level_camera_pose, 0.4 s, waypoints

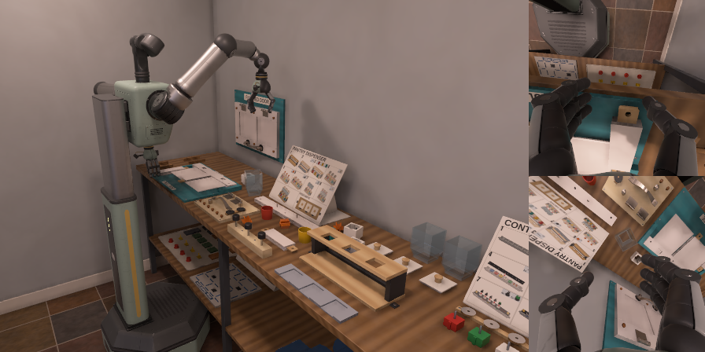R -16 336 2031, -1 100 0, -96 -1 26, 69, tips 0 -44 145, 23 43 146, 0 42 147, -23 43 147. L -673 760 2307, 5 100 -8, -55 9 83, 76, tips 0 48 145, 23 -46 147, 0 -46 146, -23 -46 147. Base. Camera 1619, 0 32 95, 100 0 0
R496584758499600500404499526069t500500500i500500500m500500500r500500500 L332690827505600492445509583076t500500500i500500500m500500500r500500500 B500500500

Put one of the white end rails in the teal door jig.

R496584758499600500404499526068 L339690823505600492445509583076t500501500
